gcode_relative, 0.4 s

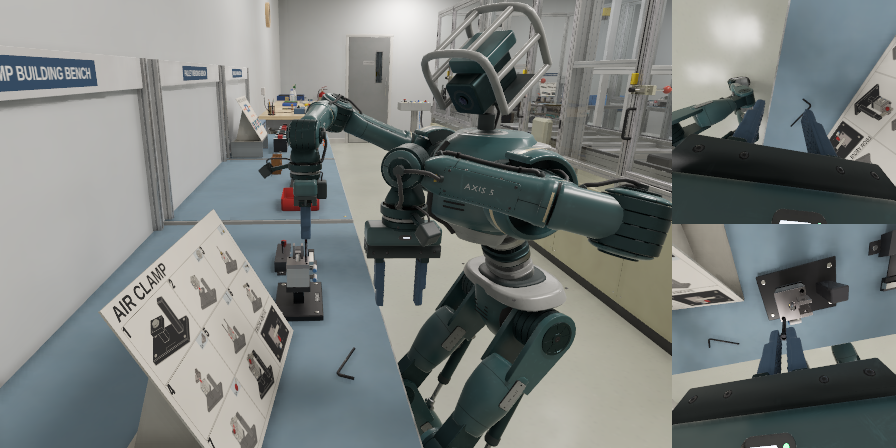R 464 30 189, 0 0 -100, -21 -98 0, 9. L 382 358 180, 1 0 -100, 98 -21 1, 50. Base. Camera 661 1001 517, -25 -92 -30, -97 26 0

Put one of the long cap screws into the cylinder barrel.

T1 G91 G1 X0.3 Y0.2 Z-9.3 A0.0 B0.0 C0.0 S0.0
